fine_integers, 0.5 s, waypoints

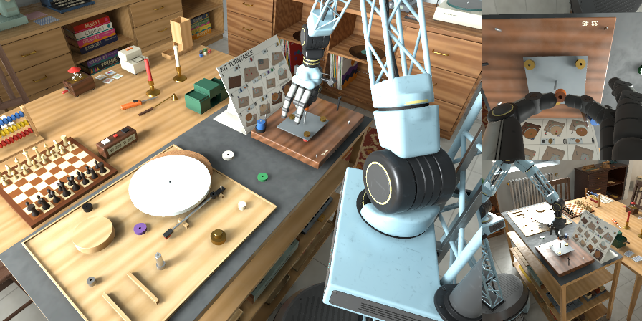R 354 -549 978, 0 0 -100, 41 91 0, 12, tips 0 -21 158, 30 94 177, 0 15 161, -30 95 176. Base. Camera 223 589 1709, 25 -70 -67, -95 -32 -1
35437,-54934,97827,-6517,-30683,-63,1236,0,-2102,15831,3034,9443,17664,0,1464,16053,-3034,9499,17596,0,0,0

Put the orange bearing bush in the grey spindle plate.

35241,-56381,95913,-6801,-30699,87,0,0,-1437,15500,3034,9437,17670,0,465,15569,-3034,9483,17602,4,-1,2
